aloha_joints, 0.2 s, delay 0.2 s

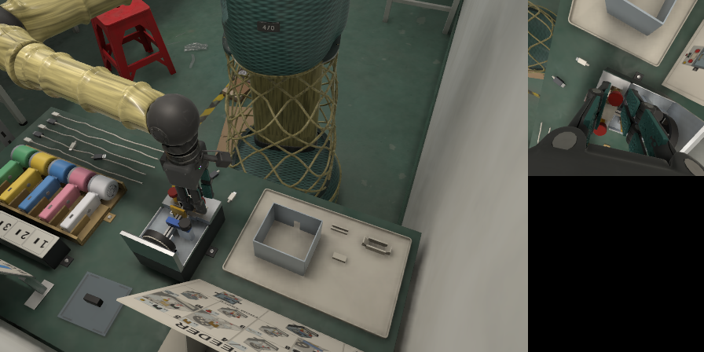R joints 93 40 88 112 90 88 -11, 709 -79 132, 1 0 -100, 99 -12 1, 30. Torso joints 616. Base. Camera 1140 167 815, -59 -13 -79, -17 98 -4
[1.626, 0.692, 1.532, 1.955, 1.577, 1.541, -0.191, 0.26, 0.616, 0.000, 0.000, 0.000]

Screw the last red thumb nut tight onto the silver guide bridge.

[1.621, 0.693, 1.535, 1.953, 1.578, 1.541, -0.795, 0.10, 0.615, 0.000, 0.000, 0.000]
